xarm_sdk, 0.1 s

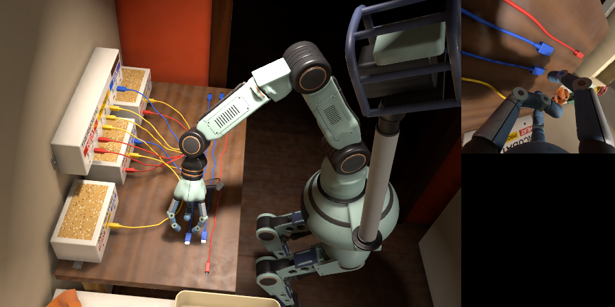R 424 255 43, 3 51 -86, 4 86 51, 38, tips 0 28 103, 23 13 147, -23 13 147. Base. Camera 345 938 1129, -2 -67 -74, -100 -5 7
arm.set_servo_cartesian([423.8, 254.7, 43.1, 149.3, 0.1, 177.1])
arm.set_gripper_position(228)
arm.move_thumb(0.0, 28.1, 102.5)
arm.move_index(23.0, 13.3, 146.8)
arm.move_middle(-22.9, 13.4, 146.8)
base.move(0.0, 0.0, 0.0)

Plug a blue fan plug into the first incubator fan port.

arm.set_servo_cartesian([420.4, 253.7, 30.1, 149.3, 0.1, 177.1])
arm.move_index(22.9, 13.2, 147.0)
arm.move_middle(-22.5, 13.2, 146.7)
base.move(-0.1, 0.0, 0.0)
